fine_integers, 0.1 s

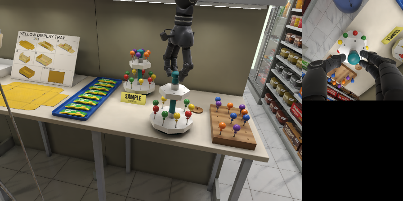R 303 -678 209, 1 0 -100, 97 25 1, 38, tips 0 -31 176, 15 30 178, -15 30 178. Base. Camera -384 -432 464, 87 -19 -46, -19 -98 5
30289,-67812,20889,19197,24835,96,3761,0,-3051,17608,1517,2963,17807,-1517,2956,17800,0,0,0

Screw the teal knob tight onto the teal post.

30343,-67947,20843,13595,28247,18,3799,0,-3078,17604,1517,2976,17801,-1517,3003,17799,1,-3,1
